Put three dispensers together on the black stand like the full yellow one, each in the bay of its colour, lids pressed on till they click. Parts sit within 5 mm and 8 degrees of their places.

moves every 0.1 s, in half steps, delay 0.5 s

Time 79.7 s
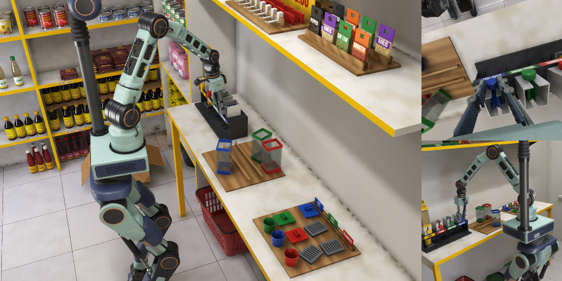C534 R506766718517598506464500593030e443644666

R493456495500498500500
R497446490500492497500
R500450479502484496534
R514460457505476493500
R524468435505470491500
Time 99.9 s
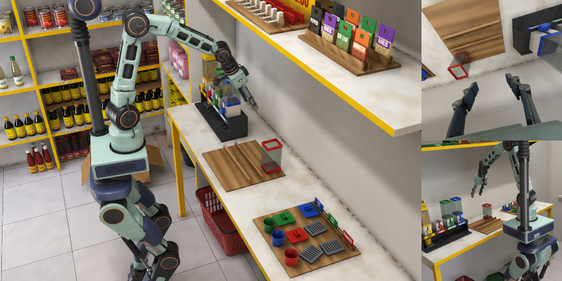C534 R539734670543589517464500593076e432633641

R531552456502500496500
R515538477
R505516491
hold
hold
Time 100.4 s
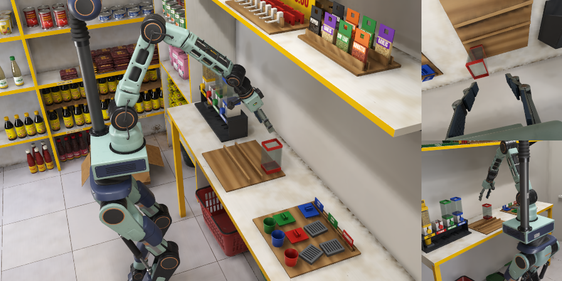C534 R554748648546587518463500593076e449639638

hold
R500520500500502500500
R501540502
R501552502500502500500
R502548499
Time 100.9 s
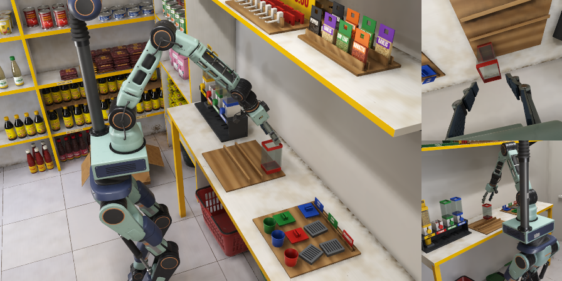C534 R558756642547586518463500593076e456642633

R499538498
R500528500
R500514503
R500504500
hold
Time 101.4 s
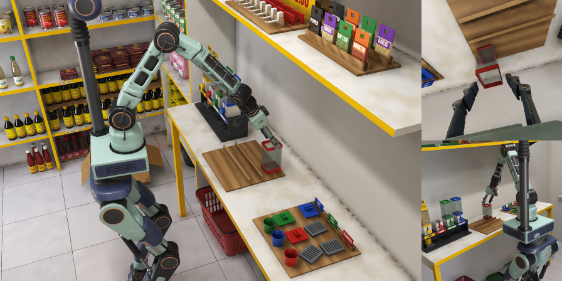C534 R559762642547586518464500593076e460644632

R500500500500500500476
hold
hold
hold
hold
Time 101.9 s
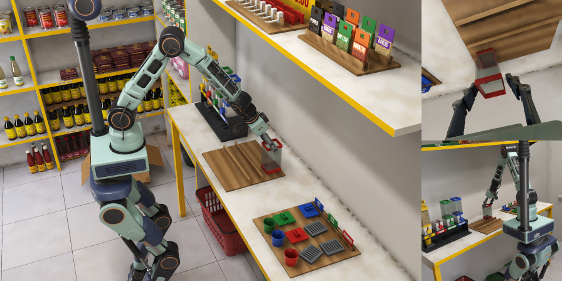C534 R559769642548586518465500594076e463647630

hold
R500498500500500500494
R500490500
R500478500
R500466500
R500464500
R500476500
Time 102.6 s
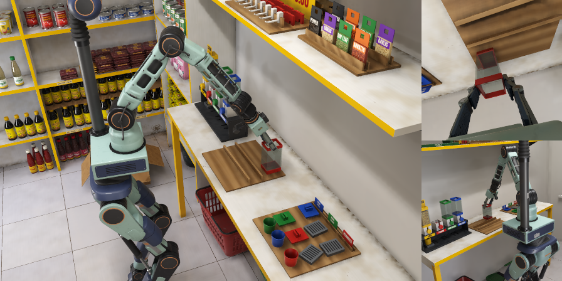C534 R559769642548586518465500594057e463647630

hold
hold
hold
hold
Re501502523
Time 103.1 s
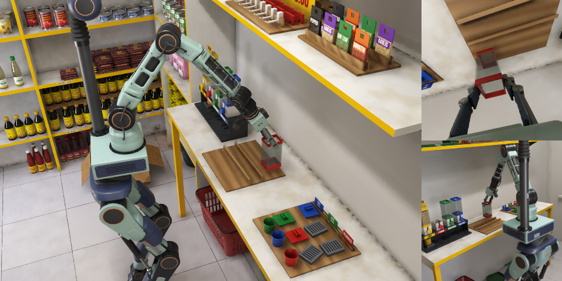C534 R558763642548586518465500594057e460644632

Re501504538
Re501504541
Re501506541
R500500500498500501500e501508541
Re502510543
Re502510546
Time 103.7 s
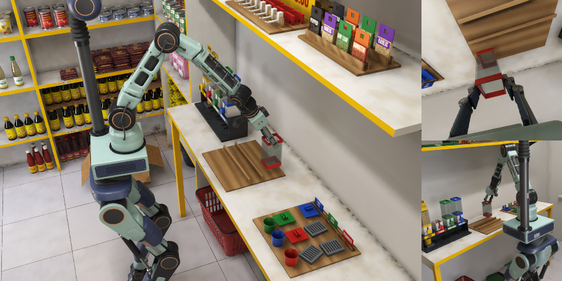C534 R558763642548586518465500594057e459644634

Re500514547
Re501518551
Re501520554
Re502522556
Re504528557
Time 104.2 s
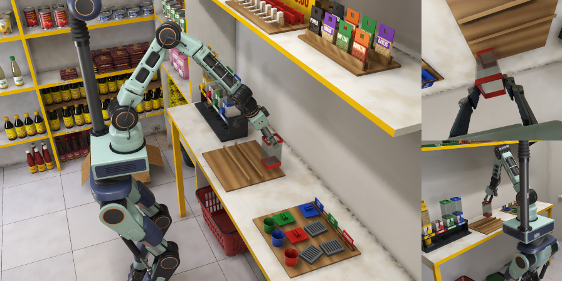C534 R559763642547587517465500594057e460646645

R500498497e502534558
Re503540560
Re505544561
Re506550563
Re507558562
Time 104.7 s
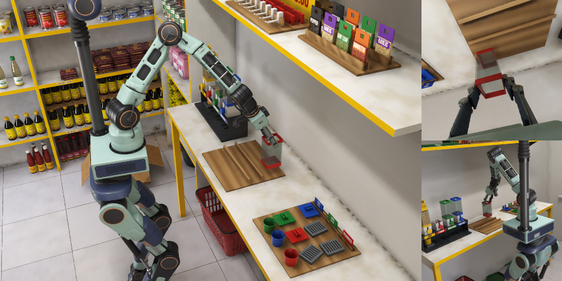C534 R558763642547587518465500594057e461651659

Re508562559
Re508568556
R500496503e504566549
R488482513500500497500e487532534
R472464526e462492527
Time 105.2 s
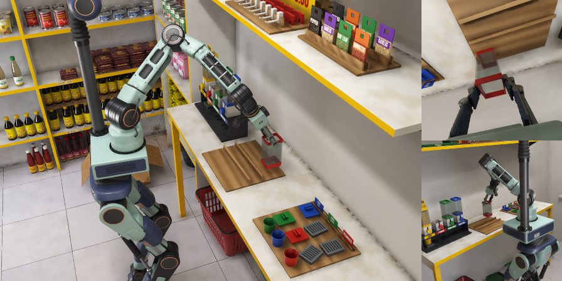C534 R558762642547587517465500594057e462662675

R452456543e436472530
R438458557e417470535
R430460566e407472536
R429460568e402476533
R429462568e401482528
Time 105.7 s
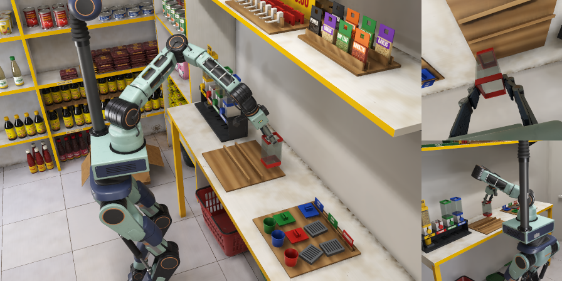C534 R558761643547586517465501594057e462677688

R427462569e396486525
R426462567e395492521
R428462566e395500515
R429464568e397506511
R429464568e400514508
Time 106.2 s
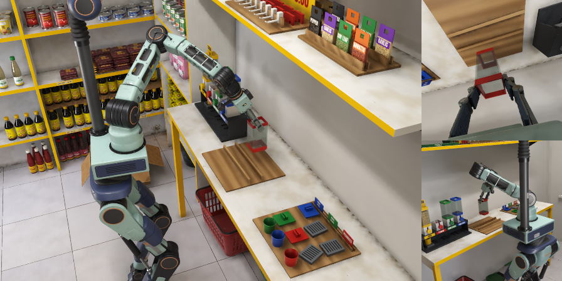C534 R543751656548586517465501594057e440670698

R429466570e402520504
R431466573e405526502
R435468575501500502500e415528498
R438470578e421530496
R440472581e428532495
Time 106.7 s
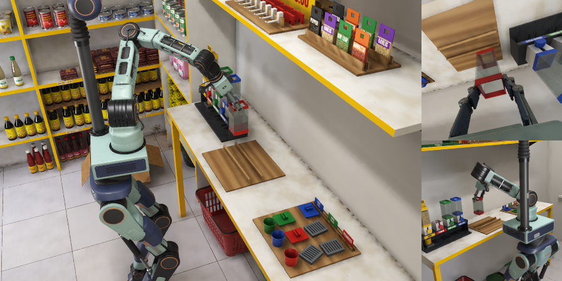C534 R522739677548586517465501594057e411669704

R444474586e437532493
R447480589e448532494
R451484594e460550505
R455488593e475574521
R458494596e488578523
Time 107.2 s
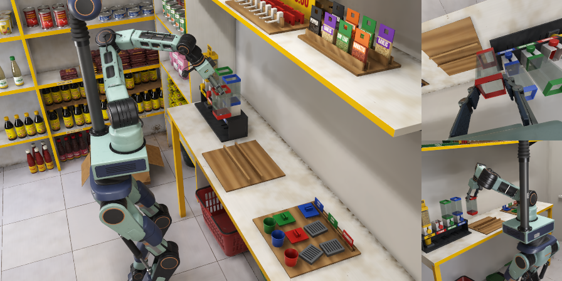C534 R504730697548586518465500594057e385676705

R462494597e493560516
R466496599e500544513
R476496601e510526512
R487496602e522512513
R512494595e541500518
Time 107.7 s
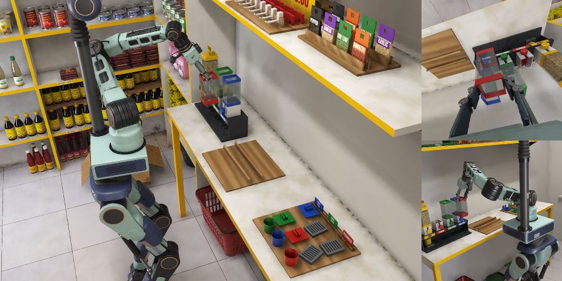C534 R490725721548586517465500594057e372690706

R537496584e561492522
R565498571e577488524
R580502555e583488521
R572510536e571492516
R554516520e549504511
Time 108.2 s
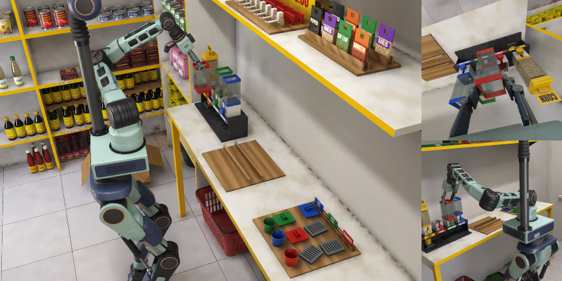C534 R482724749547586517465501594057e374701710

R529510510e522504505
hold
hold
hold
hold
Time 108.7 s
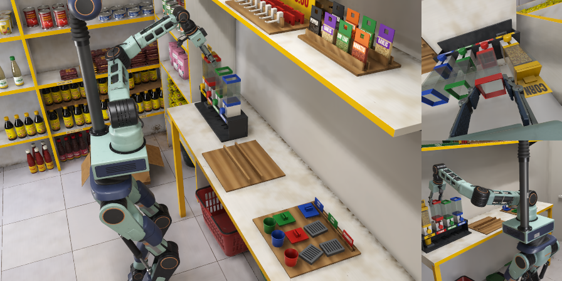C534 R495724765547587517465501594057e393699716

hold
R500506497
R500512497
R499516498
R499516498
R500516500
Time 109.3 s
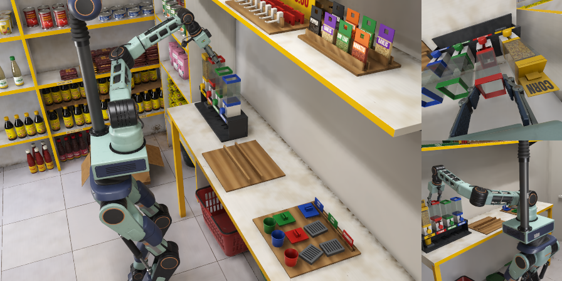C534 R500726767547586518465500594057e396700716

R500514500
R500510500
hold
R500502500
hold
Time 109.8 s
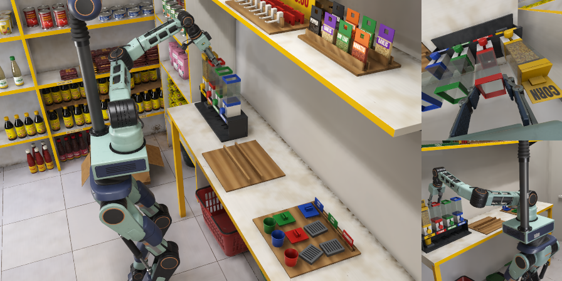C534 R500730767547586518465500594057e395701716

R500502500500500500512
hold
hold
hold
R499496498
R488476495
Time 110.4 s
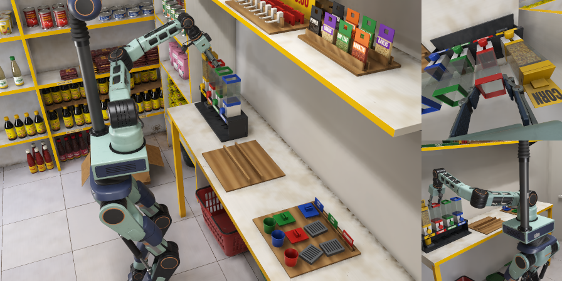C534 R500731767547586518465500594057e394702716

R477456491e488484495
R470444483e482478491
R471448475500500500477e478478490
R473460449e466482487
R480478423e453492485
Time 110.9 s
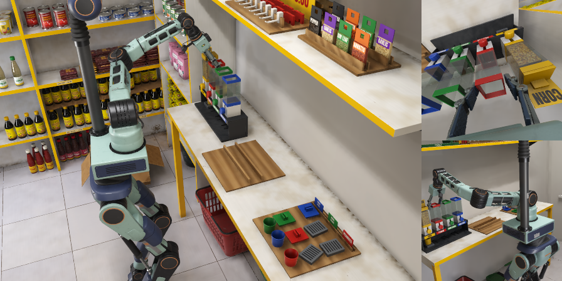C534 R500731766547586518465500594069e394702716

R484492404e453496485
R489504394500502500500e452498483
R491508390499502498500e462498485
R495512389e468498487
R498514389e477492488
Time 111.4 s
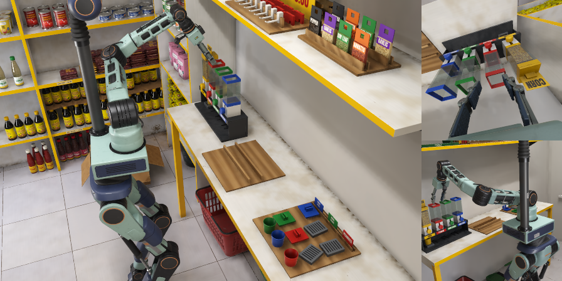C534 R493718758548586519464499593053e388697714

R501516389499500498500e487490490
R505516391e495488494
R510516390e505482496
R514516389e514476498
R515516391e526470499
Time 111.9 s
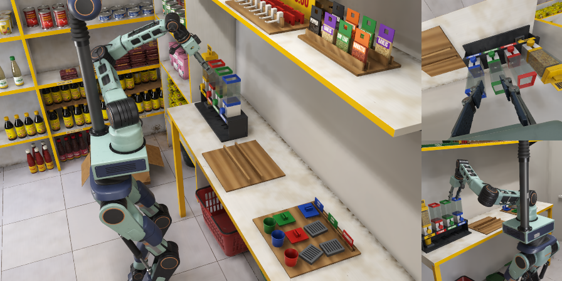C534 R490720729549585519465499594046e376696710

R519516392499502498500e537466500
R524516391e547458500
R528516393e558450498
R529516395e570448496
R529518395499502498500e575444489
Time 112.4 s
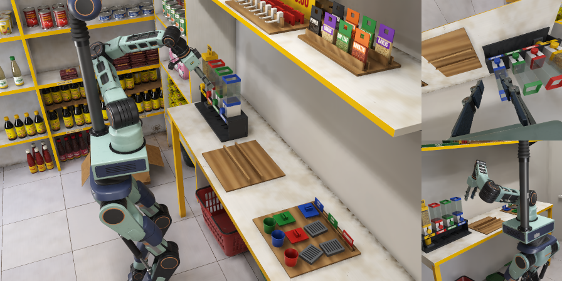C534 R491724702549585520464499593046e375691708

R530518396e582442483
R530520396499500498500e593438474
R532524398499500498500e597438463
R530528396e598440452
R530530396499502498500e599442440
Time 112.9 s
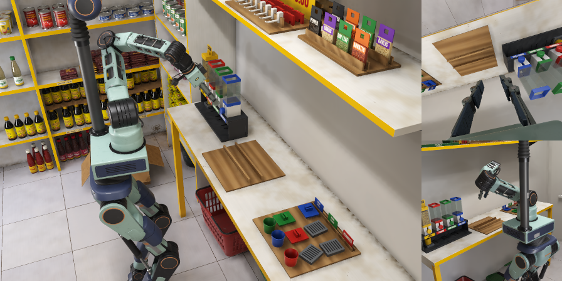C534 R498728670550584520465499593046e389678707

R531530401e597446429
R534530401e596450419
R535532402499500498500e594458410
R537534401e592468404
R540536401499502498500e591484406
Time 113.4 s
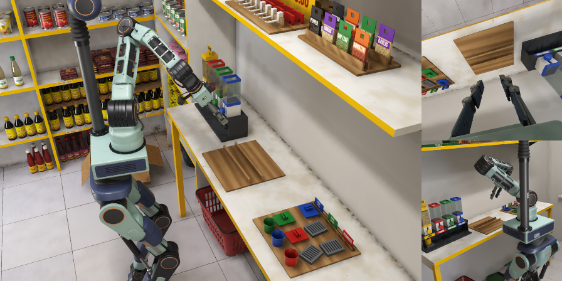C534 R506735642551584520464499593046e415660697

R542536404e593502414
R545538405499502498500e596520422
R548538408e596534430
R549540409e592546433
R552540409e588554431
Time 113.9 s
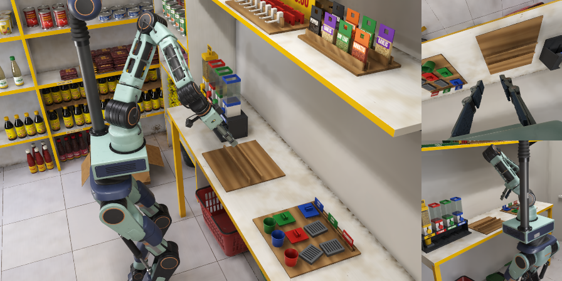C534 R515744615552583521464499593046e441646673

R554542412500500497500e578558432
R557542416e570560431
R561542417e561562433
R565542422e553564432
R566542423499502498500e546566433
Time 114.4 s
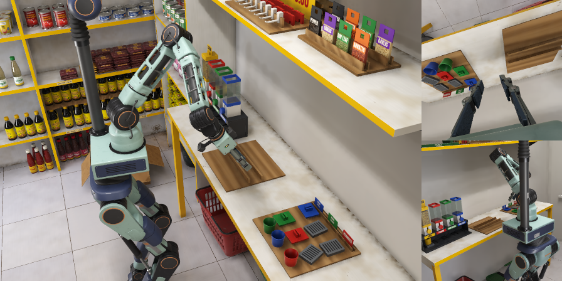C534 R526753591553583520465499594046e466652650

R569540424e538568434
R573538425e533570430
R576540429500502497500e525572427
R574542433e518572428
R571544438e512574427
